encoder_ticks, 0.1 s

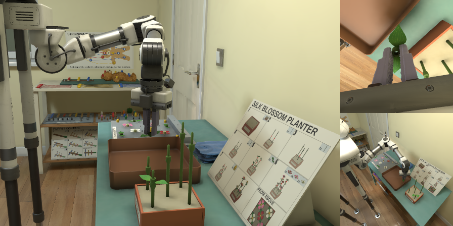R joints -10 108 97 113 75 78 25, 559 -322 189, -1 2 -100, 83 -56 -2, 12. Torso joints 677. Base. Camera 434 -1248 466, 19 95 -23, 98 -19 2
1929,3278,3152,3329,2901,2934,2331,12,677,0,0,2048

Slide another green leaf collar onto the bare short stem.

2024,3272,3168,3265,2900,2933,2250,7,677,0,0,2048
